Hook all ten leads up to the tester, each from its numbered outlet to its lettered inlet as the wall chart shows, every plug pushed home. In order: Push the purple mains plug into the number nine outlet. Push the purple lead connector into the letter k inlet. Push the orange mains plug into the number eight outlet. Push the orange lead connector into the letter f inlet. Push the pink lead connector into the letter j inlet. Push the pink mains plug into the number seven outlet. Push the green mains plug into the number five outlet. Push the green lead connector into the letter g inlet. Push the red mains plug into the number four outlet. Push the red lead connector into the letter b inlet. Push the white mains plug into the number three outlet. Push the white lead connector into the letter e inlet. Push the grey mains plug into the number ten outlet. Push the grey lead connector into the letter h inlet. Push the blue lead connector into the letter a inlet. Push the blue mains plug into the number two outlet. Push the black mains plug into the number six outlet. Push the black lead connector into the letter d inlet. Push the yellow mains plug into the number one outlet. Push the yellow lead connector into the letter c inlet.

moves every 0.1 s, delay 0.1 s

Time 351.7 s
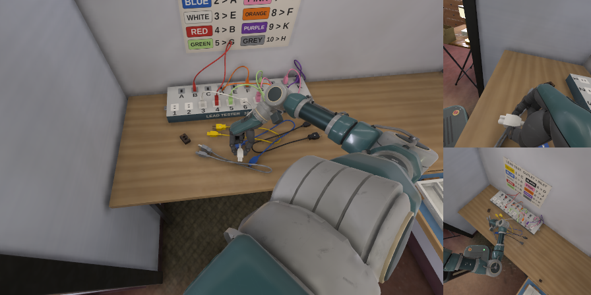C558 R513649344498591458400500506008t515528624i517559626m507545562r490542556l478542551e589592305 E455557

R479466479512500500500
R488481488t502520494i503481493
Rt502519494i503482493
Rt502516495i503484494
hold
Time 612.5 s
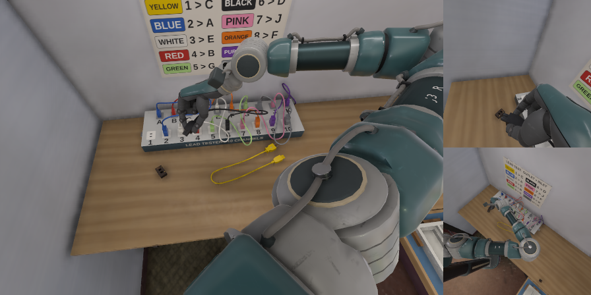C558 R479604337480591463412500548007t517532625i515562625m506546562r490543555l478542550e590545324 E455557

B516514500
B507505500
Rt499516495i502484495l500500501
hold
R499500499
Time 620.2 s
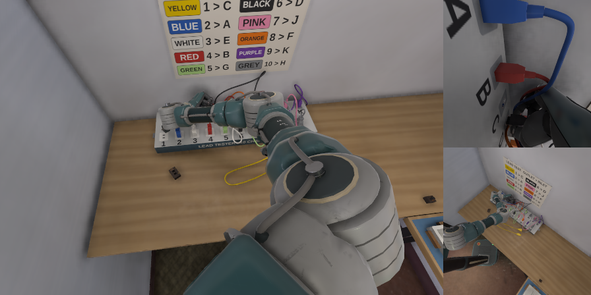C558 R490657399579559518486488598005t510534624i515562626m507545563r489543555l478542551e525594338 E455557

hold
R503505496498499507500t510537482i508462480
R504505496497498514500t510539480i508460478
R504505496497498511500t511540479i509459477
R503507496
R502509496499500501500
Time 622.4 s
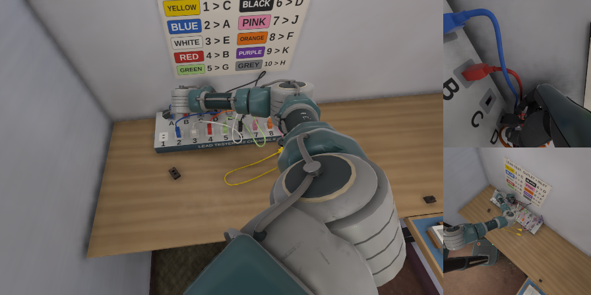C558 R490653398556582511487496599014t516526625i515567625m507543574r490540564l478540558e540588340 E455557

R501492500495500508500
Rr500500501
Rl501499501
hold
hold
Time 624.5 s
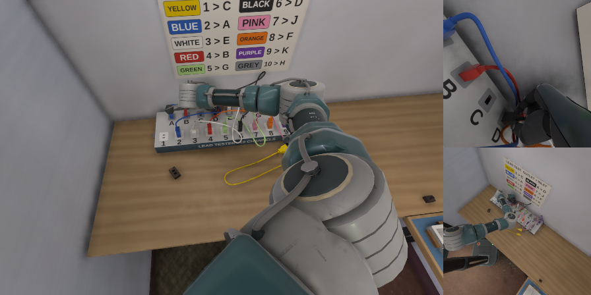C558 R491654398548588508487498599000t513540622i515565626m507544569r490540561l479540555e545587341 E455557

R504514490
R504514489i510454475m500500497r500501497l500501498
hold
hold
Rm500501498r499501499l500501499
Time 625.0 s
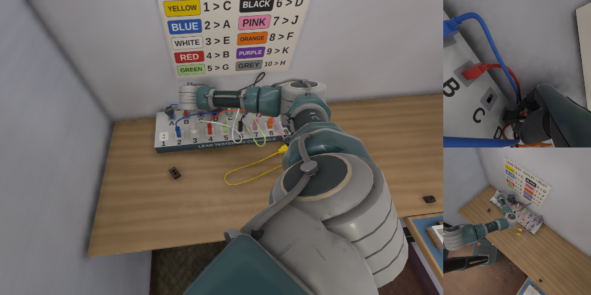C558 R491654397547588509487497599000t513543622i514568626m507544565r490541557l479540552e546587340 E455557

hold
R504513492t507529483i510452476
R503509495498500500500t505519490i507462485m499500502r500500501l500500501
R502504499499500500500t503496500i503484496m499499506r500499506l501498503
R501500502t502480502i501502499m499499510r500499505l501498507
R500498503499501499500t502479502i501506499r500499504
R500498502t501480502i499509500m500500505r500500503
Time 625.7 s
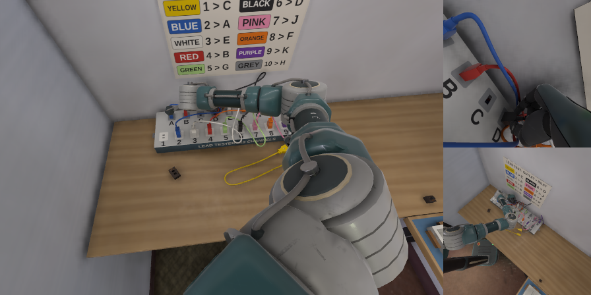C558 R491654398547588509486497599003t514536623i515565625m506543568r490540561l479540555e546587340 E455557

R500497501500500500500t500491501i499507500m500500502r500500504l500500502
Rt500496500i499506500m500500502r500500505
R500499499r500500505
Rr500500504
Rt500502500i500502500r500500501
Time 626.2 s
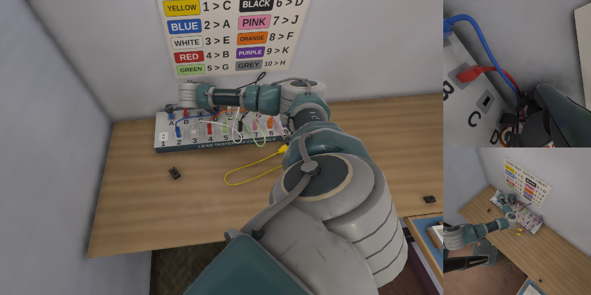C558 R491653398548588509487497599023t515520624i515573625m506543574r490540567l479539559e546587340 E455557

Rt500510498i501493499m500500498r500500498l500500499
R499497498t500513498i501489499r500500498
R494484495500500502500t500506499i500495499r500500498
R489469489500500505500t499493501i499506501m500500501l500500501e504488505
R490458479499500509500t499485502i499513502
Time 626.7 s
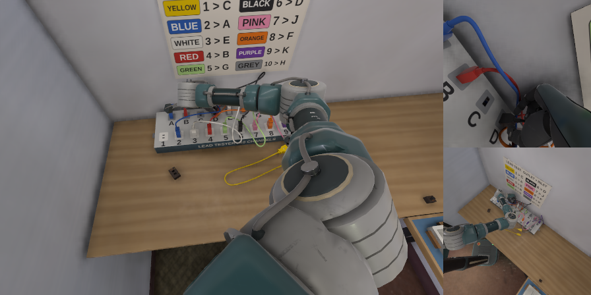C558 R490651397547588509487497599009t516530623i516565624m506543573r490540566l478539558e546586340 E455557

R494455469498500512500i499511501
R499455461498500511500
R502455456499500508500t501497500r500500501
R504454456499500505500i500501500
R504452459t500499500
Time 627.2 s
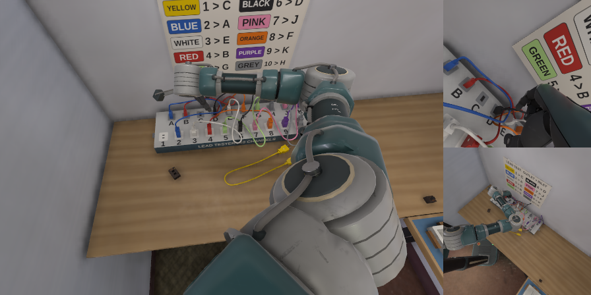C558 R486629382531595507487497599030t515516624i515578625m506543574r490540566l478539559e557577340 E455557

R503447466t500499500
R503445473e502483504
R503451480
R502460484
R501465486e497486505
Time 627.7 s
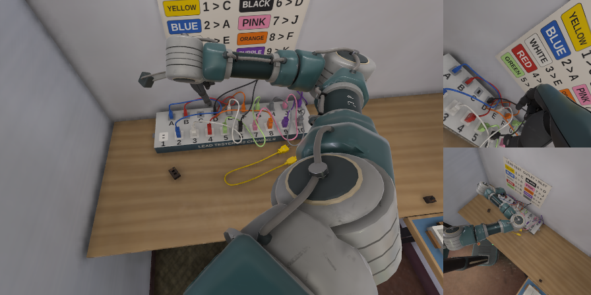C558 R489603367529596507487497599031t515515624i515579625m506543574r490540566l478539559e560569341 E455557

R500473489e500481505
R501485494e502486502
Re502497499
R500500499500500500500
hold
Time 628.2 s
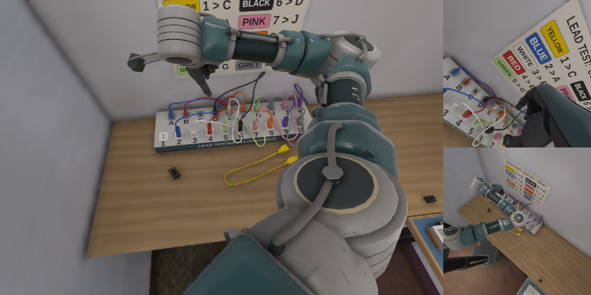C558 R489592363529596506487498599031t515515624i515579625m506543574r490540566l478539559e559563343 E455557

hold
hold
B499501500
B497509500
R500499498 B493524500
B490537500
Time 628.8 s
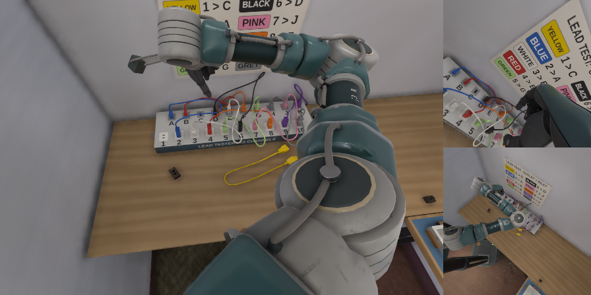C558 R489593363529596506487498599031t515515624i515579625m506543574r490540566l478539559e558564342 E455557

B489541500
B491533500
B495517500
hold
hold
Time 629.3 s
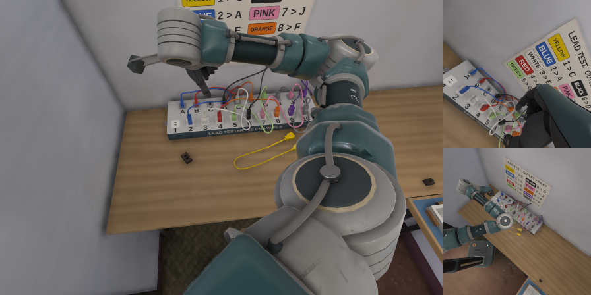C557 R489592364529595507487497599031t515515624i515579625m506543574r490540566l478539559e560564345 E455557

hold
hold
hold
hold
hold
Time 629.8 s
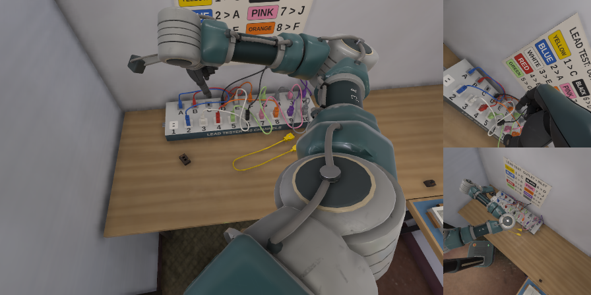C558 R489593363529596506487498599031t515515624i515579625m506543574r490540566l478539559e558564343 E455557

hold
R508506499499489503500
R515512498498478506500
R520514497498473508500
R520514497497472509500
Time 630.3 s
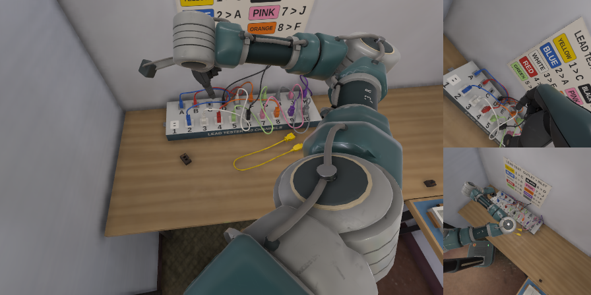C558 R492596363525597508473499596031t515515624i515579625m506543574r490540566l478539559e570560338 E455557

R518515498496472508500
R517515499495472508500
R517515500494472507500
R518514500494472507500
R517513500494474506500e512480479
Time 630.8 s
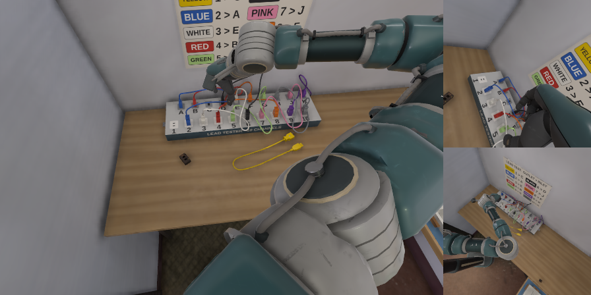C558 R500604364508599508431500572031t515515624i515579625m506543574r490540566l478539559e592539320 E455557

R517512501495476505500e507490487
R516511502494477504500e505502494
R516512501494476504500e503511499
R515512498493474503500
R515512496493473502500
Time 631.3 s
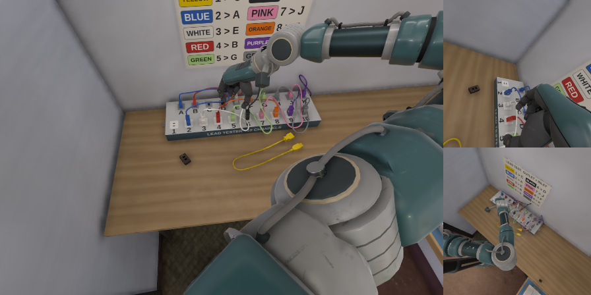C558 R509611364499600497407500536031t515515624i515579625m506543574r490540566l478539559e595536314 E455557

R516512495492472502500
R516511493492472501500
R516511492492472500500
R516511490492472498500
R517512489492472498500
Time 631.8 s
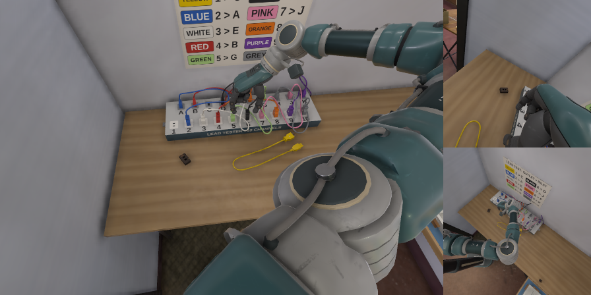C558 R518617361501598482401499488031t515515624i515579625m506543574r490540566l478539559e592543319 E455557

R517512488492472497500
R517513488493473496500
R516514488494473495500
R517516489494472494500
R516517490494472493500
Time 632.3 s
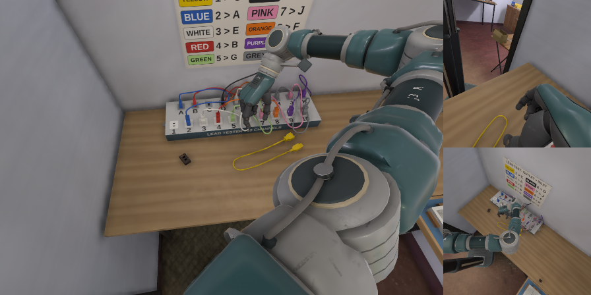C558 R527624356517595474418499443031t515515624i515579625m506543574r490540566l478539559e585550327 E455557

R516519491495473493500
R516520492495473493500
R516521492496472492500
R516522492497472492500
R515522493498473492500
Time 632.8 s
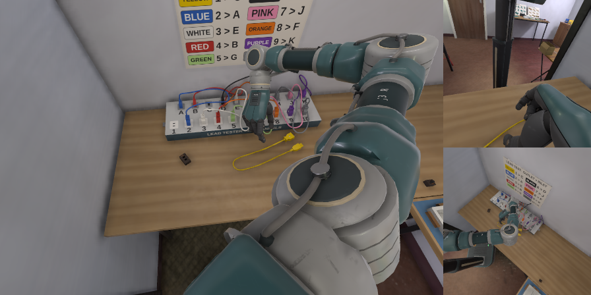C558 R537634352541589479456499410031t515515624i515579625m506543574r490540566l478539559e576558334 E455557

R515523495499473491500e484511509
R515525499500473491500
R515526505500472492500
R514527512500472492500
R513527520502473492500
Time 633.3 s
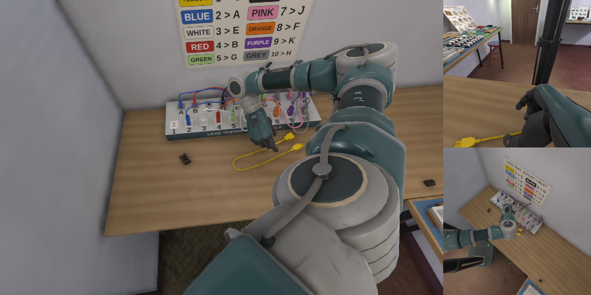C558 R546646353559581502504500400031t515515624i515579625m506543574r490540566l478539559e568565338 E455557

R513526525503473492500
R514526528504473492500
R511520524503477493500
R506510513502487496500
R501502503
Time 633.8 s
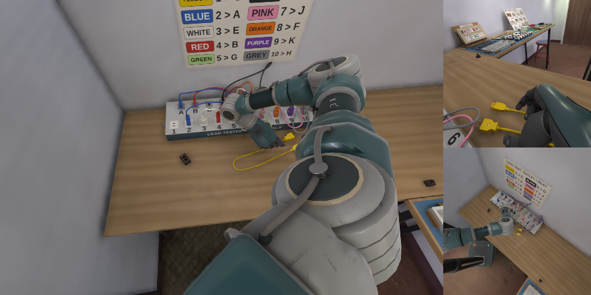C558 R553659367562571534548499412031t515515624i515579625m506543574r490540566l478539559e559573340 E455557

hold
hold
hold
R510507502t500505500i500495500
R520514506501500501500t500510500i500490500
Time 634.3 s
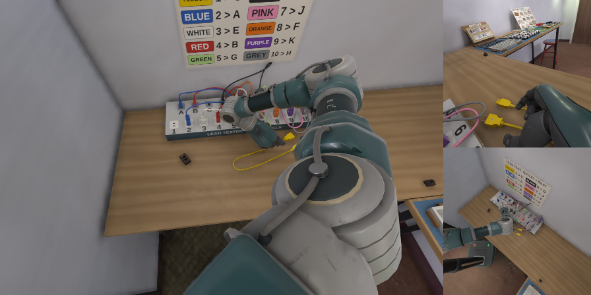C558 R553660368561571536552500414031t515515624i515579625m506543574r490540566l478539559e559574340 E455557

R525517507t500510499i501491499m500500499r500500499l501500499
R522516507t500501500i500499500m500500501l501500500
R517515506t500502500i500497500m500500501
R512512504t501510498i501489498m500501500
R506507501t502526492i503473492m500500497r500500497l500500498
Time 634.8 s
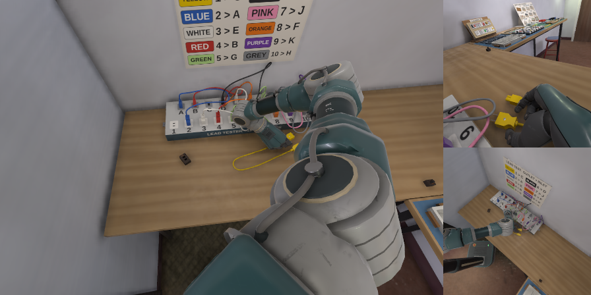C558 R564668373560571537552500414019t515523624i515571625m506543574r490540566l479539559e559576339 E455557

Rt499500500i499500500m500501500r500501500l500500501
Rt499493502i499508502m500500501r500500501l500500501
Rt499491502i499510502
Rt499493502i499507502r500500501
Rt499501501i499501501
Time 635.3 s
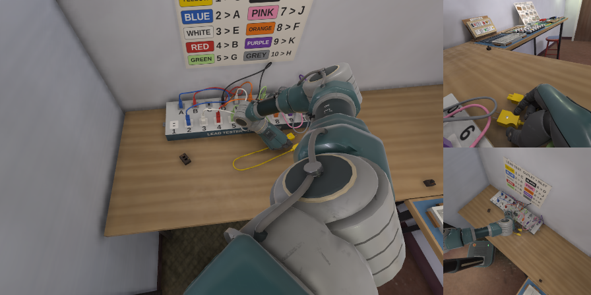C558 R565669373560571537552501414015t516526624i515567625m506544574r490540566l479539560e559577339 E455557

R500500499500501500500t499506500i499497500
Rt500508500i500495500
R500500498500501500500t499507500i500494500
Rt500506500i501494500
Rt499506500i500493500
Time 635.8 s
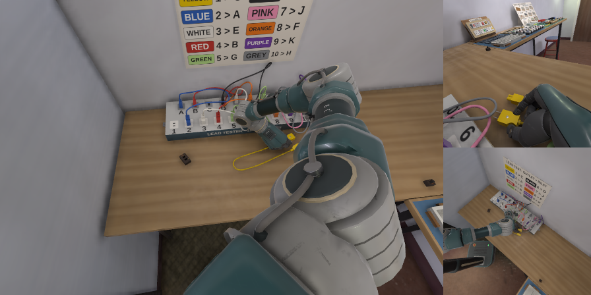C558 R565669373561571536551500414007t516532625i515564626m506544574r490540566l479539560e559577339 E455557

R500500499t499503499i500497499
Rt500514496i502486496m500500499r500500498l500500499
Rt502525490i505475490m500500497r500500497l500500497
Rt503532486i506469486l501500497
Rm500500497r500500497
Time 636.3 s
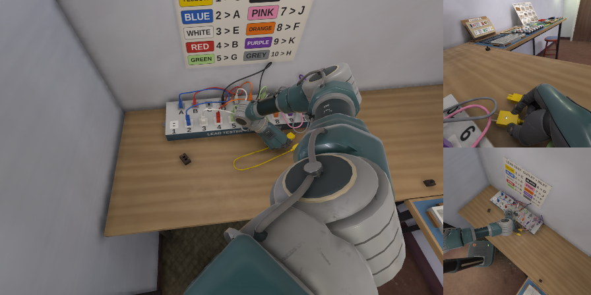C558 R565669373561571536551500414002t516534625i525559626m506544572r490540564l479539558e559578339 E455557

Ri494473487m500500497r500500497l501501498
Ri502471486m500500497l500500498
Rm500500497r500500497l500500498
Rm500500497r500500497l500500498
hold
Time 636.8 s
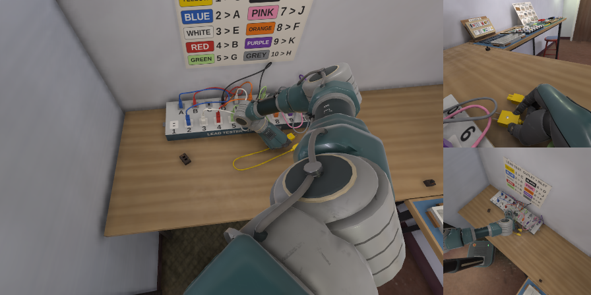C558 R565669373561571536551501414002t515535625i515561626m506544568r490540560l479540555e559577339 E455557

R498498497m500500497r500501497l500501498
R491489492499501500500
R483477486499502501500t503527489i505474489m500500497l500501498
R479470478499506503500t502519493i503481493m500501498r500501499l500501498
R478468471498511505500t502517494i503484494m500501498
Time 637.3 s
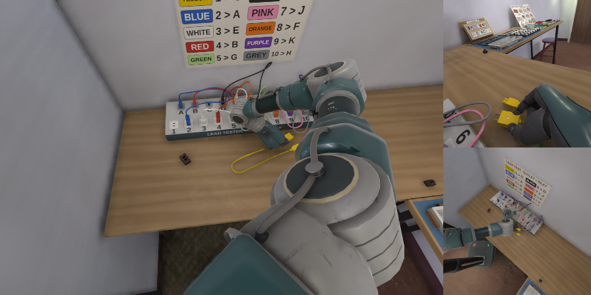C558 R560663369561572534549500413003t514535625i515561626m506544564r490541557l478541552e560575339 E455557

R477467466497517507500t502520493i503480493r499501499
R475466464497521509500t503523492i504478492r499501499
R474465466497524510500t503525490i504475490r499502499
R473465472498525511500t504528489i505472488
R472466481498526511500t505530487i503470485
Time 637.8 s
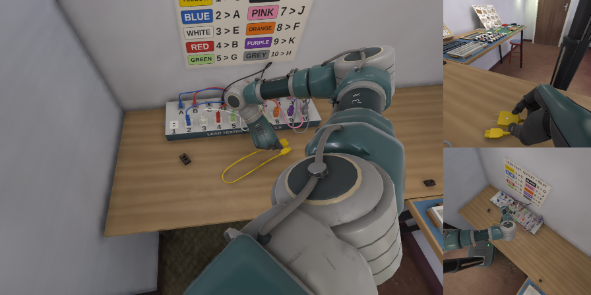C558 R547647352557582511518501402002t513535624i522560626m506545563r490543556l478542551e569566337 E455557

R471468489499527512500i498471485
R470470497500527512500t510529488
R470472503502526512500t511530487i505471486
R469475507503526511500
R469477508504526511500
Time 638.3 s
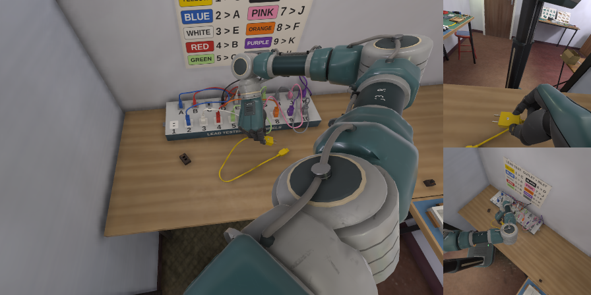C558 R531632348538592490472501404003t513535625i516561626m506545562r490543556l478542551e576558334 E455557

R469478507505526511500t506528489i505474489
R470477504506526511500t504530487i505473488
R471477499507526510500t503531486i506471487
R471476496508526509500
R470476493509525508500
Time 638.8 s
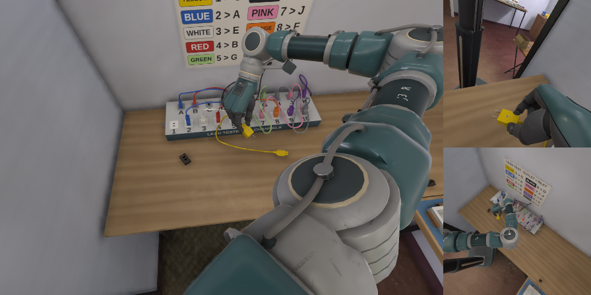C558 R515621350515598487431501427003t517535625i515561626m506545562r490543556l478542551e582552330 E455557

R470475491510525508500e520487482
R471476490510526507500
R471479491511526506500
R472485495511525504500
R472492501512525503500
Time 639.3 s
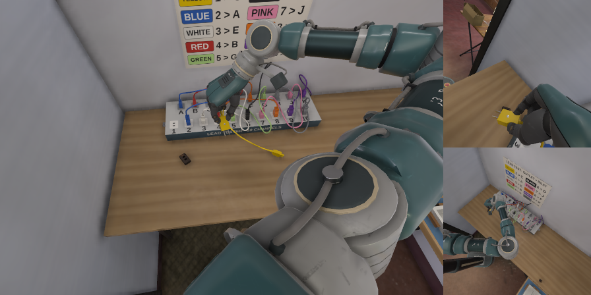C558 R499609348500600502406501465003t516535625i515561626m506545562r490543556l478542551e590546322 E455557

R473500509512525503500
R473508515513525502500
R474513519513525500500t502530486
R474516519513525499500
R475515515513525498500
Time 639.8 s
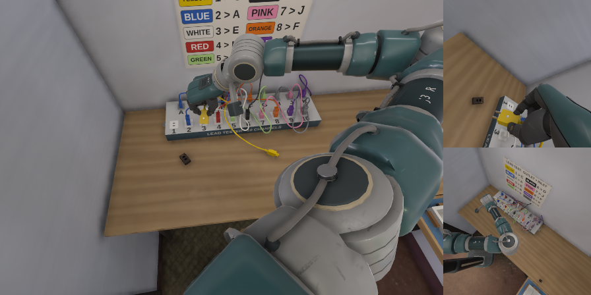C558 R485612356504597524400501509003t516535625i515561626m506545562r490543556l478542551e587547325 E455557

R476513508513526497500
R477510498512527496500
R478508489511527495500e451533528
R479507483510527494500e440536526
R479507480510527493500e431535523
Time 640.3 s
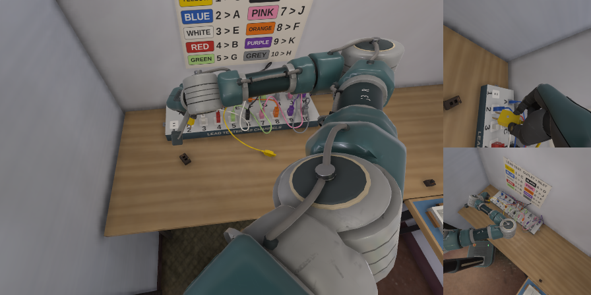C558 R474617356523590537415500552003t515535624i515561626m506545562r490543556l478542551e568562339 E455557

R479510481509527492500e426537516
R479511484508526491500e427533508
R483512489506522491500e440525502
R486511492503516493500e451497505
R489510495502513494500t502526489i505473488e455468511
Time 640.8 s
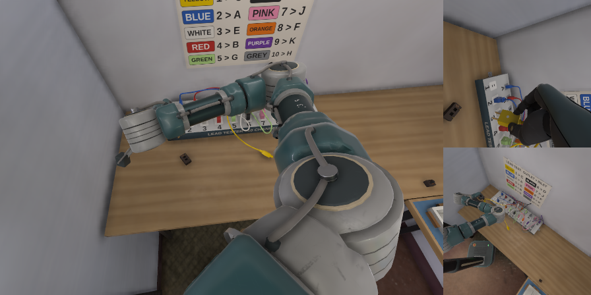C558 R465622349548581533444499583003t515535624i515561626m506545562r490543556l478542551e534579345 E455557

R490509498503514494500t502524491i505475490e454459510
R486513503504518493500t502527489i505472488e446467502
R481518509504521492500t503530487i506470486e443477495
R479520517503520492500e447487490
R481519524502517493500e456492488
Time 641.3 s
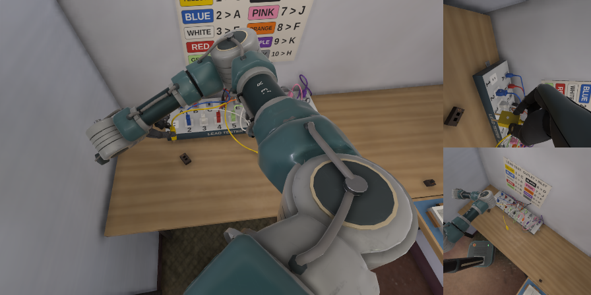C558 R458629351566572521471499596003t513535624i516561626m506545562r490543556l478542551e508564347 E455557

R486516532501512495500e469494490
R489513538501508498500e479499492
R492512542501504499500
R494512542
R495513537t506530487
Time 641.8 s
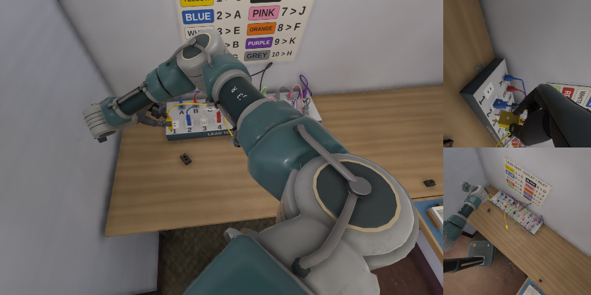C558 R452637369573567510488498599003t513535624i515561626m506545562r490543556l478542551e493562341 E455557

R496515529
R498518521
R499519515
R499513508
hold
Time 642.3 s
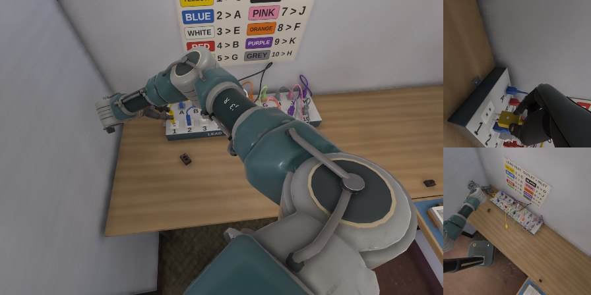C558 R450646382573567510488498599003t513535624i515561626m506545562r490543556l478542551e489569338 E455557

Rt506528489i505472488
Rt505520493i503480492
R500500498501500500500t504515496i502485495
R499503498504502498500
R499506498508505496500t503516495
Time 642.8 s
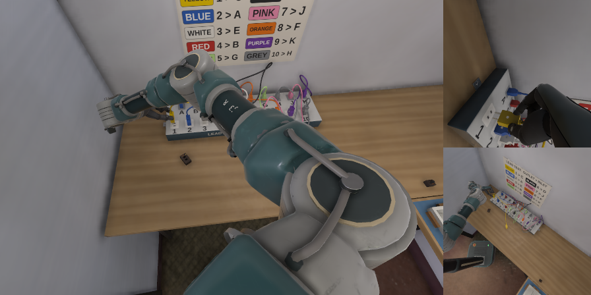C558 R450647383573567511487497599004t515534625i515561626m506545562r490543556l478542551e488570337 E455557

R499505498507504496500
hold
hold
hold
hold
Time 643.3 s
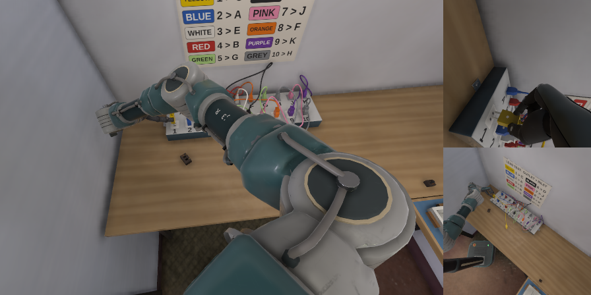C558 R450648382576563513491490599004t515534625i515561626m506545562r490543556l478542551e484574333 E455557

R499499499498499498500
R498500498497498496500
R499500498496497495500
R500500498496497495500
R500500498
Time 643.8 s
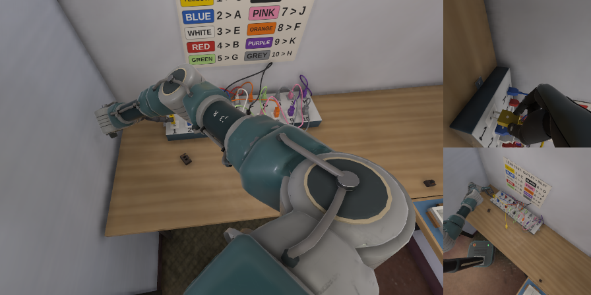C558 R449648382579560512488496599004t515534625i515561626m506545562r490543556l478542551e482575332 E455557

R500502498t501516495
R500502499500500500500
R500503499
R500504498
R501505498
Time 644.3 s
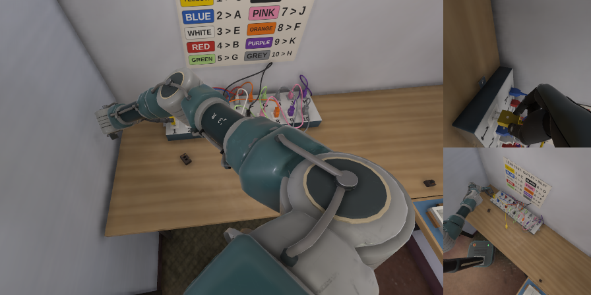C558 R449650382580559512487498599004t515534625i515561626m506545562r490543556l478542551e481576331 E455557

hold
R500502498t502519493i503481493
Rt503522492i504479492
Rt504524490i505476490
Rt504526489i505473488
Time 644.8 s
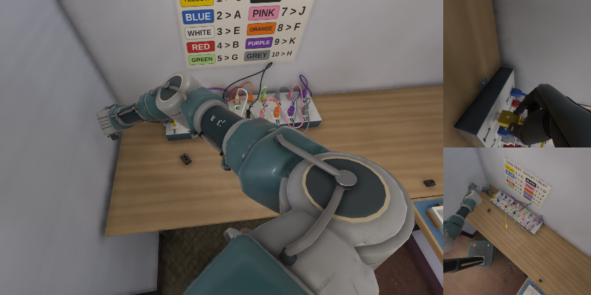C558 R449651383580559512487497599003t514535625i516562626m506545562r490543556l478542551e481577330 E455557

R501502497499500501500t504532485i504466483
R501502496498500505500t504538479i503458475
R502500497498500508500t506539478i507458475
R503500498499500510500
R502500497499500510500
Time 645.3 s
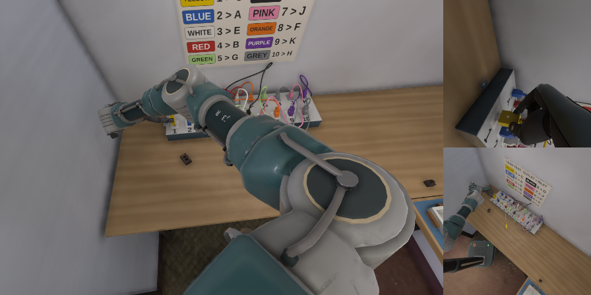C558 R449651383576564511487497599001t514537624i516562626m506545562r490543556l478542551e484575333 E455557

R501502497
R501504497
R501507496
R502508495
R503509495
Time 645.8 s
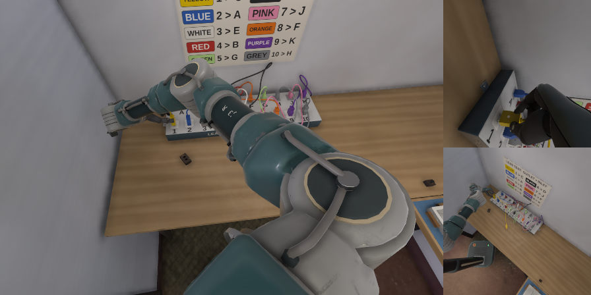C558 R449652383571570512488496599001t513538624i515563626m506545562r490543556l478542551e488574336 E455557

R503512495t508537480
R503514495
R504517494t508537479
R504518493
R504517493
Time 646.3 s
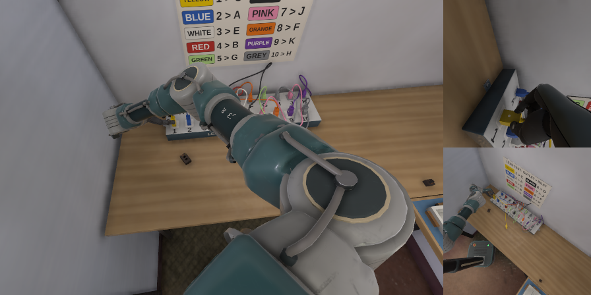C558 R449654383571569512488495599001t513539623i515564626m506545562r490543556l478542551e487576336 E455557

R505517492
R505517491
R505516490
R505516490
hold
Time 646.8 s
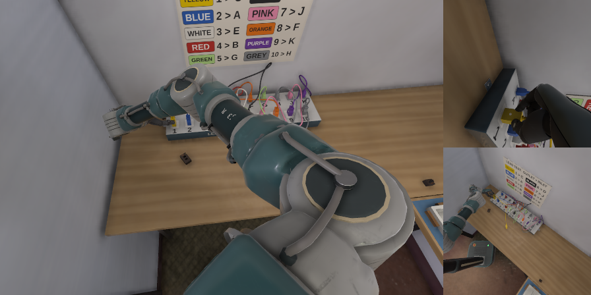C558 R449654382571569514487493599000t512544622i514569626m506545562r490543556l478542551e487576336 E455557

R505516492495500500500
hold
hold
R503510496498500500500t506523488i507462486
R502504498500500500500t502507497i502488498
R501501501t500499500i500501500
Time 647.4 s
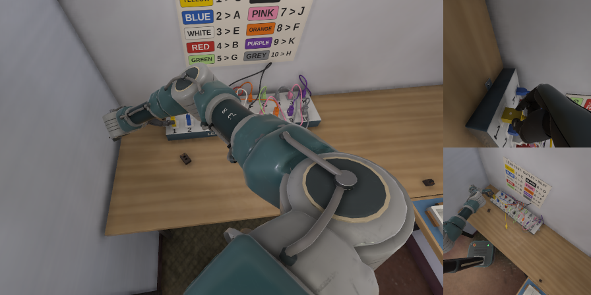C558 R449654382570570515487492599000t513544622i514570626m506545562r490543556l478542551e487576337 E455557

R500498502i500503500
R501497502t500501499i500504500
Rt501501499i500504500
R501497500t501494500i500506500m500499502r500499502l500499501
Rt502483500i500506499m500499506r500498504l500499504
